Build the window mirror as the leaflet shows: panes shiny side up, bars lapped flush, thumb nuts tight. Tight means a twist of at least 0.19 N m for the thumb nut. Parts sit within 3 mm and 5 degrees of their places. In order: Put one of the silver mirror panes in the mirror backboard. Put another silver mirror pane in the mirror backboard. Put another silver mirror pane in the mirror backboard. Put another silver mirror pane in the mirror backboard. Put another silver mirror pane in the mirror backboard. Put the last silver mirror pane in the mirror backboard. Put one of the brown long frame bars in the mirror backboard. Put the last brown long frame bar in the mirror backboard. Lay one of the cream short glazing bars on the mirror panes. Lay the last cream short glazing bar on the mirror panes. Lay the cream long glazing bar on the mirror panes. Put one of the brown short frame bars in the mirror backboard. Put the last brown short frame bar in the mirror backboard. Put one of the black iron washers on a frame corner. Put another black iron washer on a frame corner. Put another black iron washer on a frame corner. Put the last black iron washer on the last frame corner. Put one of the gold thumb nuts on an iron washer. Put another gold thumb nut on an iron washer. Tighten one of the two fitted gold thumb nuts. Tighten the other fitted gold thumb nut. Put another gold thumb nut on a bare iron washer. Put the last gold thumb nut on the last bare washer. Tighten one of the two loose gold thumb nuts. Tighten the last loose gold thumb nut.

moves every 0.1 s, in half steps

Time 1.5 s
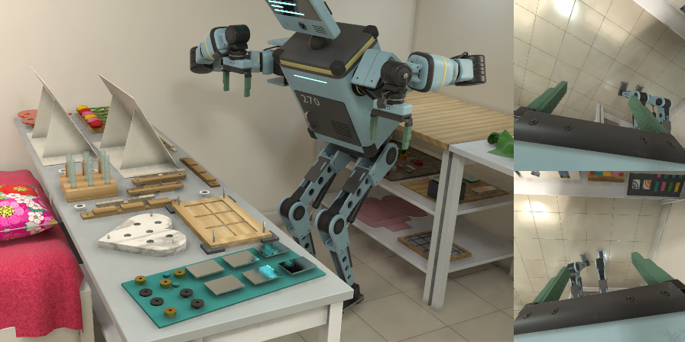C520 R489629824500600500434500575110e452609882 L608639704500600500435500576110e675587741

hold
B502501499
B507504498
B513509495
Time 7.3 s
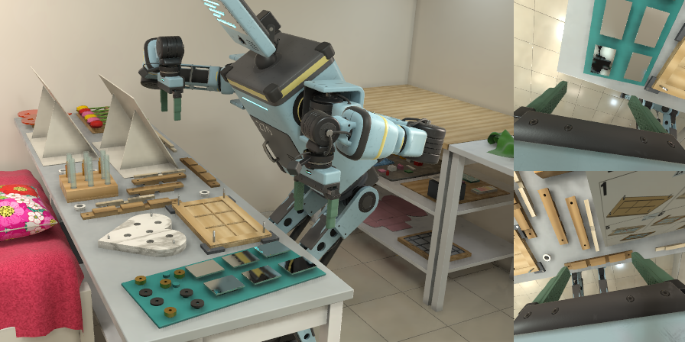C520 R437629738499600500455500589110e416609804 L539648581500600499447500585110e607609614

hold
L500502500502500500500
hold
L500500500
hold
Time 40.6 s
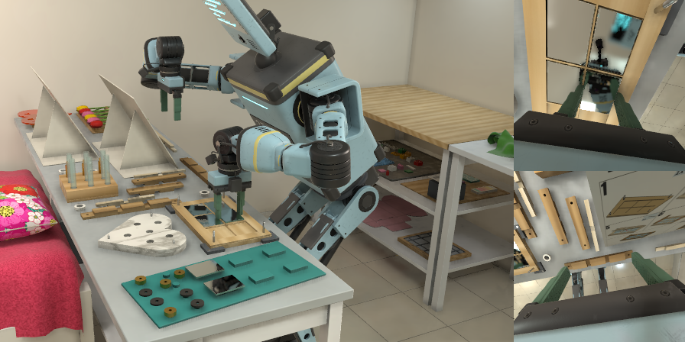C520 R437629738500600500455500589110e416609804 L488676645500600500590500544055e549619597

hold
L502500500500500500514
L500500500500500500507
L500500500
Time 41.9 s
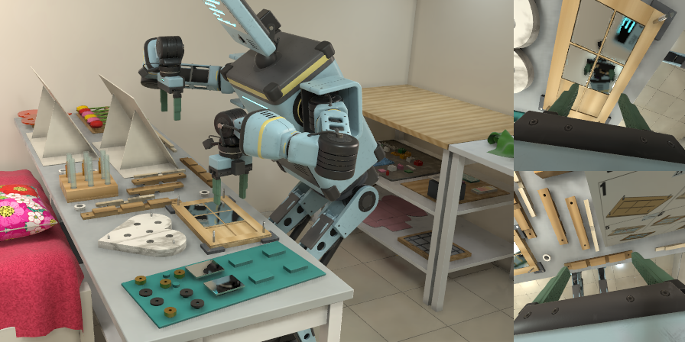C520 R437629738500600500455500589110e416609804 L489662638500600500579500562072e552614596

L513490392500440500500
L512498386500440500500
L512500384500440500500
L512500382500440500500
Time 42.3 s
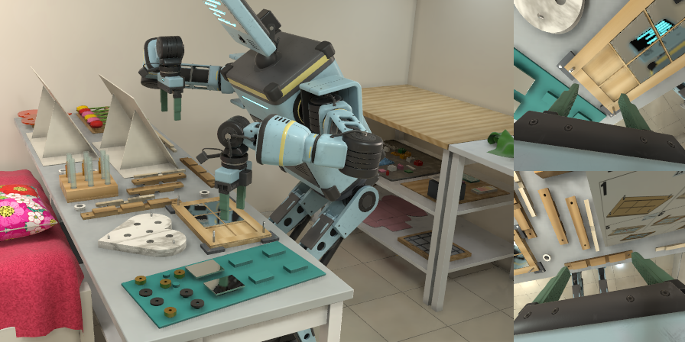C520 R437629738500600500455500589110e416609804 L492662613500600500542500591072e566613597

L512500382500440500500
L512500384498440498500e518492502
L512500384498440498500e508492501
L512500384498440500500e500498500
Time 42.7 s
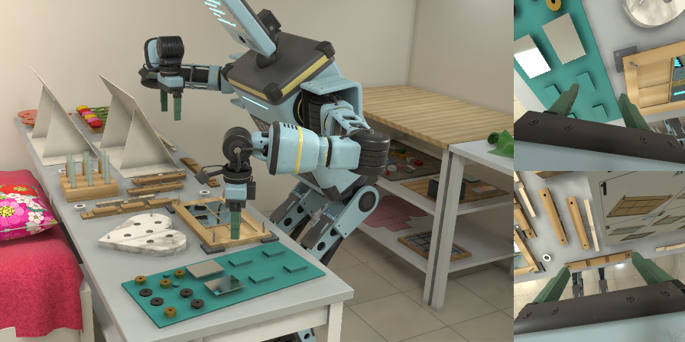C520 R437629738499600500455500589110e416609804 L494662587500600500497500600072e570611597

L512500384498440500500e488500497
L510500388498442500500e479498496
L508500405498452500500
L506500425498460500500
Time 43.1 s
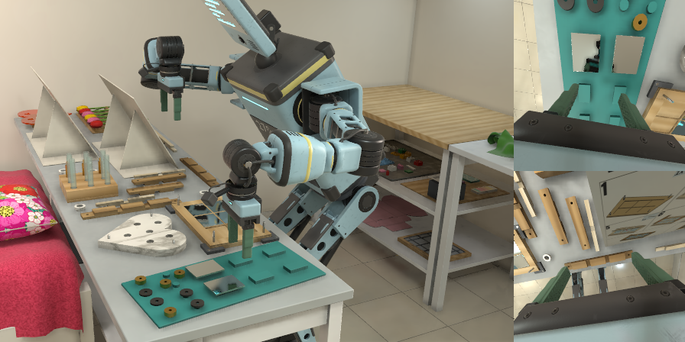C520 R437629738499600500455500589110e416609804 L497662564500600500458500591072e567611597

L504500445498472500500
L502500464498482500500
L500500482
L498500496498498500500
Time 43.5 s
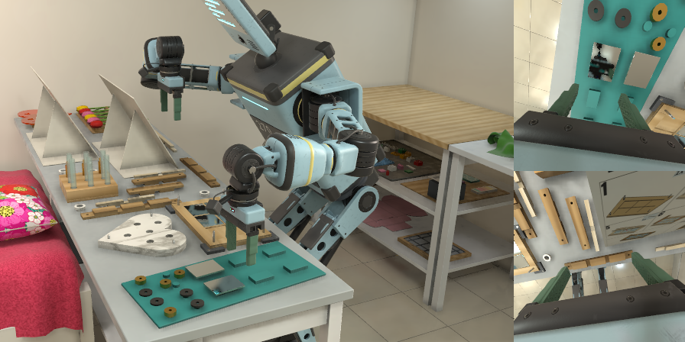C520 R437629738499600500455500589110e416609804 L497662557500600500447500585072e563612597

hold
L500500500500500500500
hold
L498504498
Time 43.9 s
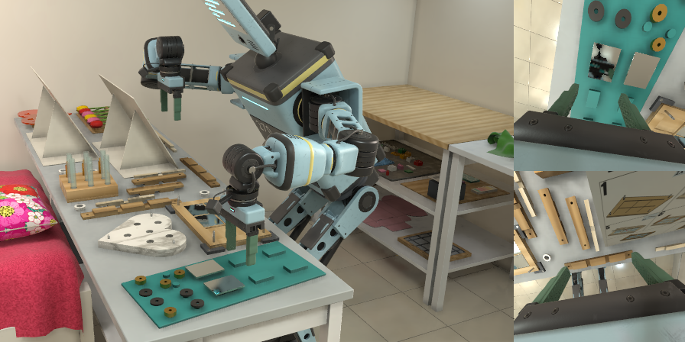C520 R437629738499600500455500589110e416609804 L497662557500600500447500585072e563612597

L485518492
L472534481
L463544476
L465544477
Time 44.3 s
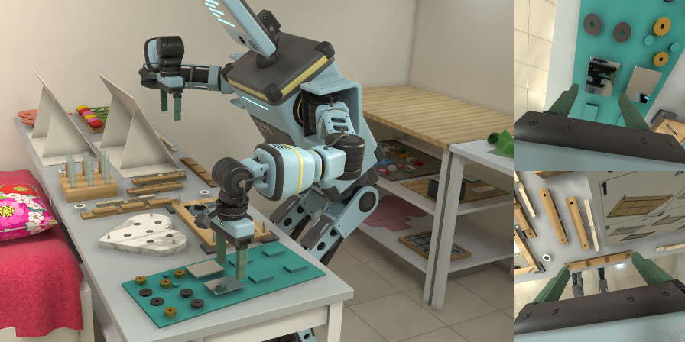C520 R437629738499600500455500589110e416609804 L491669553500600500447500585072e556614596

L476540484500500500500
L489534491
L496524496
L498516498
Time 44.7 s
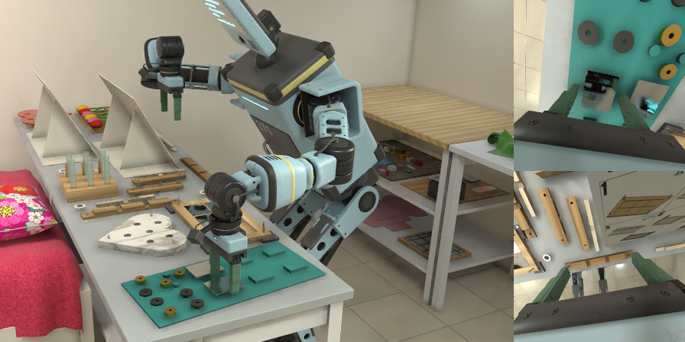C520 R437629738499600500455500589110e416609804 L488676551500600500447500585072e551617597

L500508500
hold
hold
L500500500500500500460
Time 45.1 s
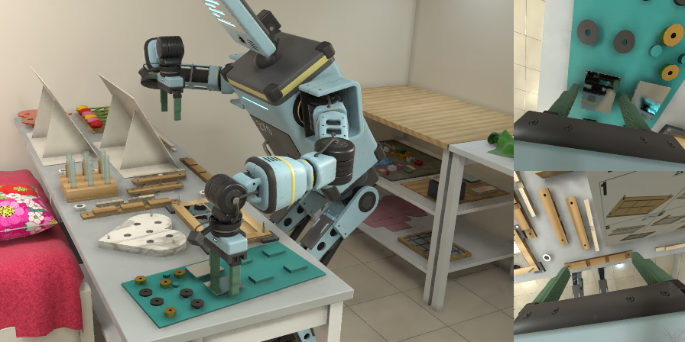C520 R437629738499600500455500589110e416609804 L488677551500600500447500585072e551617597

L500500500500500500460
L500500500500500500460
L500500500500500500490
L500500500500500500490
L500500500500500500490
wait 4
L500482500
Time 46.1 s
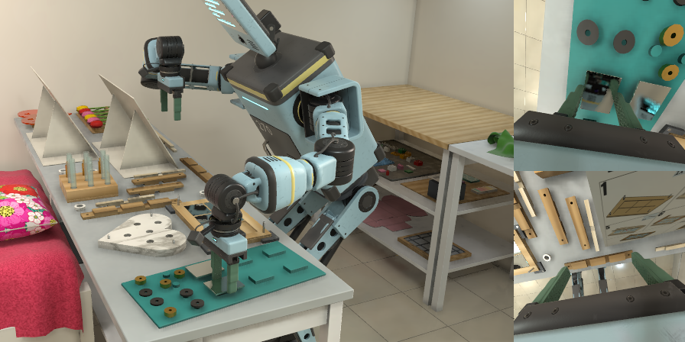C520 R437629738499600500455500589110e416609804 L488677551500600500447500585055e551617597

L500462500
L500442500500508500500
L501434506500520500500
L498448536500540500500e518478496
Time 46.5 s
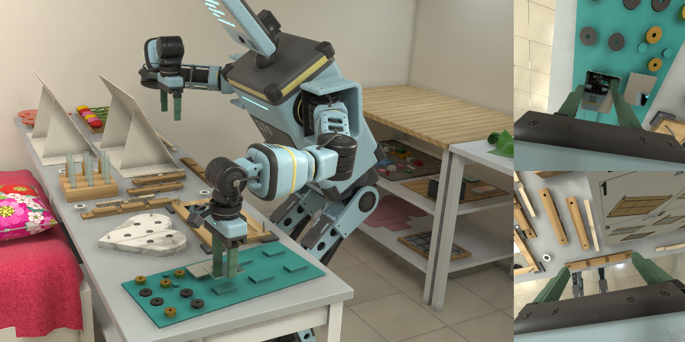C520 R437629738500600500455500589110e416609804 L488665552500600500453500588055e551614596

L493472569500558500500e534486498
L493488589500566500500e538498500
L492496599502566500500e532500501
L493502603502566498500e526498501
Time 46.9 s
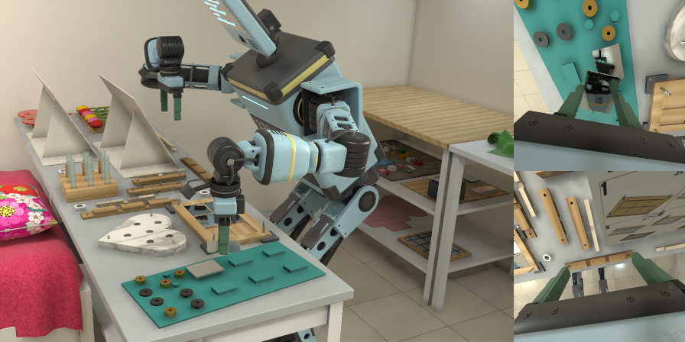C520 R437629738500600500455500589110e416609804 L487661570500600499498501600055e559612596

L491502604500566498500
L493500603500568500500
L493500603502568500500
L491502604502566500500
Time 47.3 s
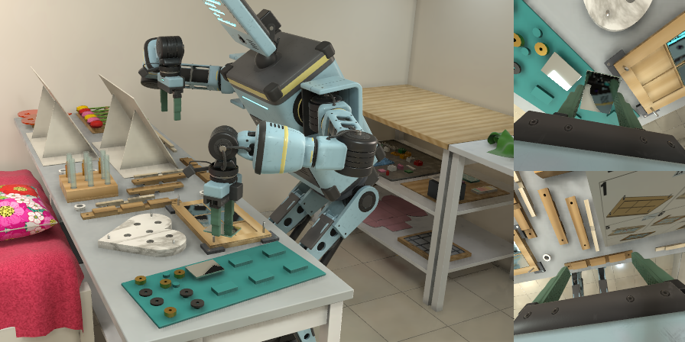C520 R437629738500600500455500589110e416609804 L486661593500600499548501588055e562612596

L491502604502566500500
L490502600502566498500
L492506593500562498500e474500499
L495520569500544500500e480502500
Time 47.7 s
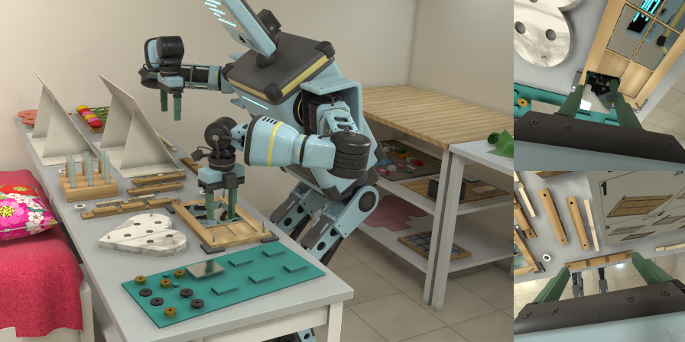C520 R437629738500600500455500589110e416609804 L484662614501600499584500554055e558613596

L496536543502526500500e490508499
L500546518502512500500
L498542504
L500526500
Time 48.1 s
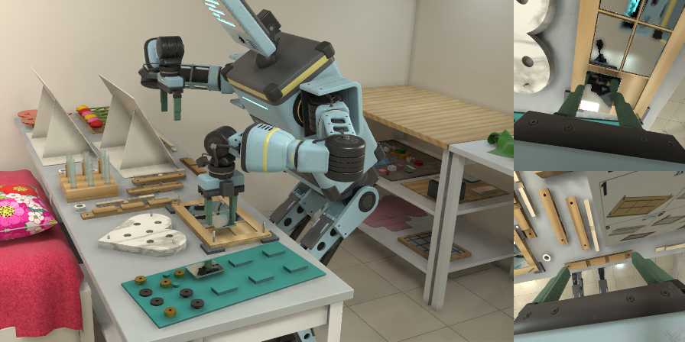C520 R437629738499600500455500589110e416609804 L483671620500600499590500543055e557615596

L500508500
hold
hold
L500510500
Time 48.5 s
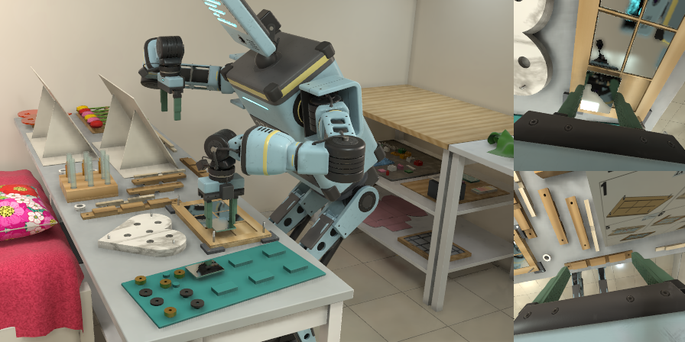C520 R437629738499600500455500589110e416609804 L483672620500600499590500544055e557616596

L500520500
L500518500502500500500
L500510500
L500508500
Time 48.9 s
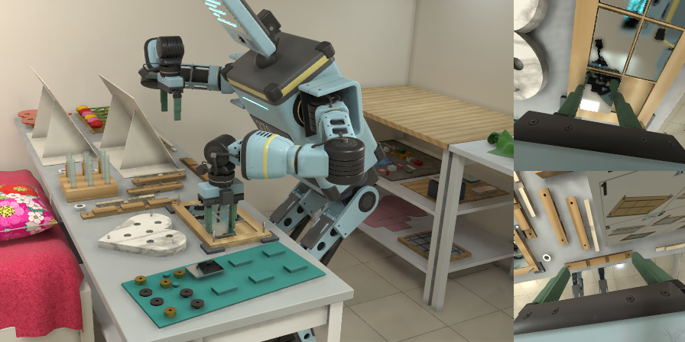C520 R437629738499600500455500589110e416609804 L483675620500600500590500544055e557617596

L500508500
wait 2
L500500500
hold
L500500500500500500514
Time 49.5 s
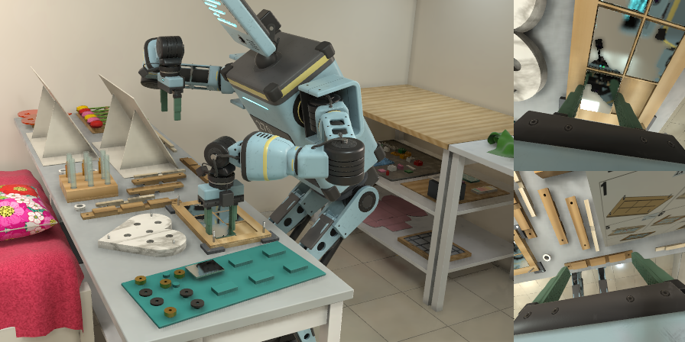C520 R437629738499600500455500589110e416609804 L483676620500600500590500544055e557617597

L500500500500500500507
hold
hold
hold
hold
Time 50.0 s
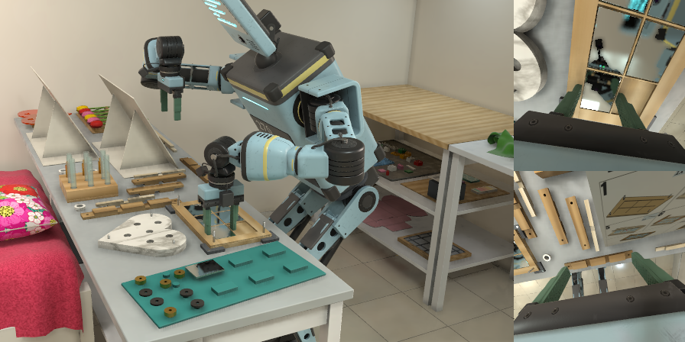C520 R437629738499600500455500589110e416609804 L483676620500600500590500544062e557617596

L500482500
L500462500500498500510
L500446500500488500500
L502442496500476500500
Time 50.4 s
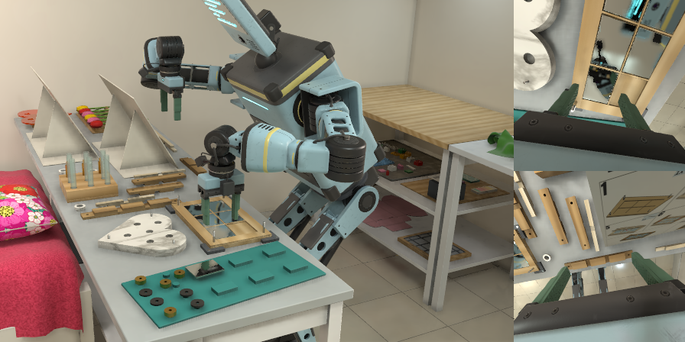C520 R437629738499600500455500589110e416609804 L483667620500600500587500549072e557615596

L502452480500458500500
L502470460500440500500
L502488443500434500500e512492501
L503498431500432500500e514492501
